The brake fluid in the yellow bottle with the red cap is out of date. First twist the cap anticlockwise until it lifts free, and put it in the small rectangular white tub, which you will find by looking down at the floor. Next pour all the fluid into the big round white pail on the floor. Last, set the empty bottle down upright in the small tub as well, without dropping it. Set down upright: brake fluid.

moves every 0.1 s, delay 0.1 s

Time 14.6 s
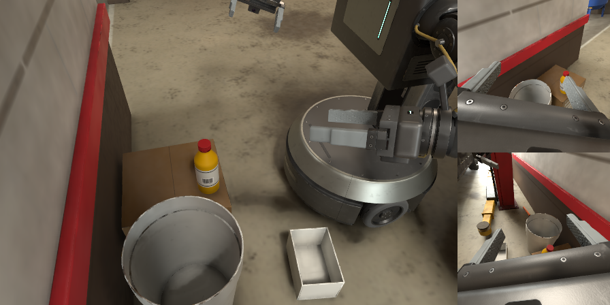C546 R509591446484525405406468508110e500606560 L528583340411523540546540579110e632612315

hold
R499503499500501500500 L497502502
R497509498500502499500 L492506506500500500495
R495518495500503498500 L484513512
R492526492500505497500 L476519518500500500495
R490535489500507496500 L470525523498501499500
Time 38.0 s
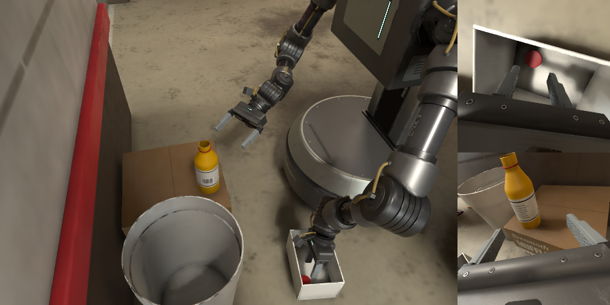C546 R491686440434531432428500569110e553668549 L556755360486595472491527596049e575637338

L494450517501501504500
L484452519502502506500e492481492
L474454521502502508515
L466455523503503510500
L461456524504504511532
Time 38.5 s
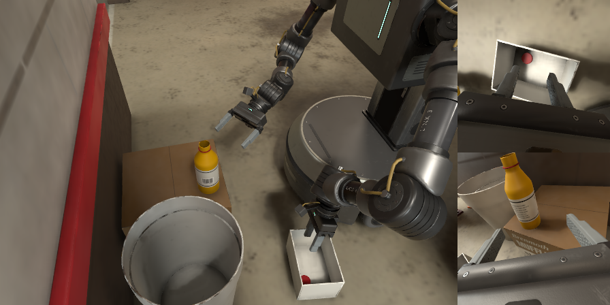C546 R491686440434531432428500569110e553668549 L549727371476594476492522597049e572625331

L460456523504504511500
L460456524504504512529
L460455525504504512500
L461456524504504512514e477482508
L460457524504504512500
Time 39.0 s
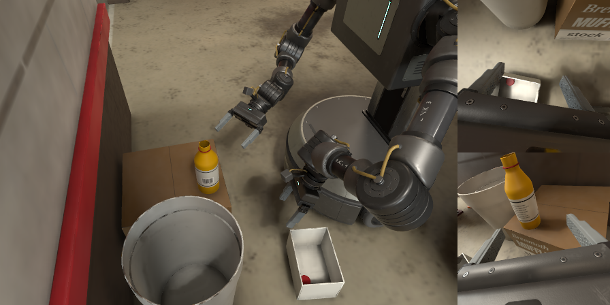C546 R491686440434531432428500569110e553668549 L528703384455588486495513599104e562617333

L460458525504504512500
L458461526504504512500
L456464527504504512500
L454469529504504512500
L453474530503504512500e489498509
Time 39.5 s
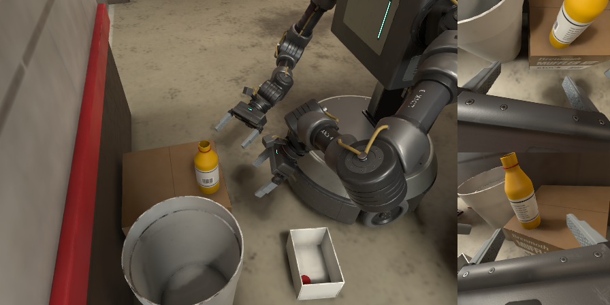C546 R491686440434531432428500569110e553668549 L506682398436577497501505600109e553610338

L456479527503503511500e491499508
L463483523503503509500e494500506
L474488517503502507500e496500504
L484492511502502505500e499500502
L492496506e499500501
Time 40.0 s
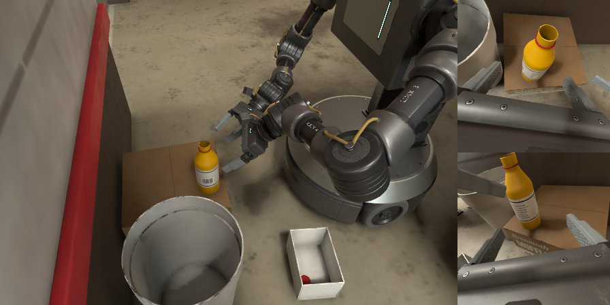C546 R491686440434531432428500569110e553668549 L487673410424565504505500600109e549610341

hold
hold
hold
L497502500
L493506500
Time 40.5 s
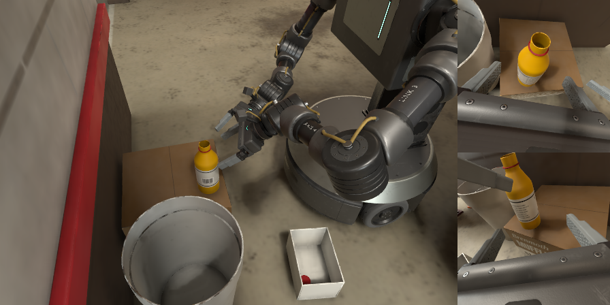C546 R491686440434531432428500569110e553669549 L485672411424564505506500600109e549610342

L487512500
L481517501500500500494
L477520502
L477521502500500500485
L479518501
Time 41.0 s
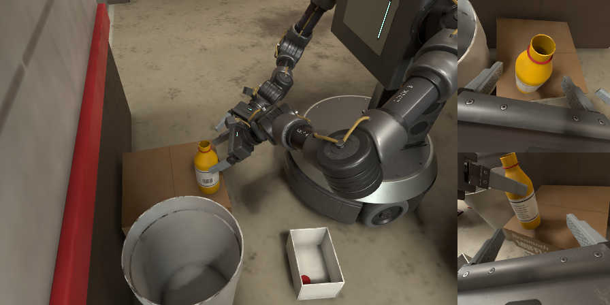C546 R491686440434531432428500569110e553669549 L476680412424564504506500600097e546613346

L483514501
L489508501
L495505501
L498502500
hold
